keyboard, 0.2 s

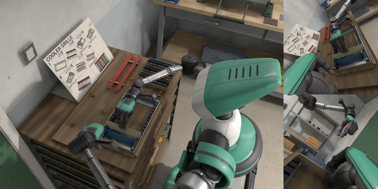R -77 1007 675, -23 77 -60, -32 -64 -70, 0, tips 15 41 124, 23 53 125, 7 53 125, -10 42 56, -22 42 51. L -156 880 512, 2 100 5, -8 6 -100, 12, tips 15 -28 124, 15 -66 126, 7 -44 74, -10 -40 66, -21 -39 60. Base. Camera 1080, 1 75 66, 100 -1 0

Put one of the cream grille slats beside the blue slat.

R> a2 f9 s6 e1 j1 thumb -1 -1 1
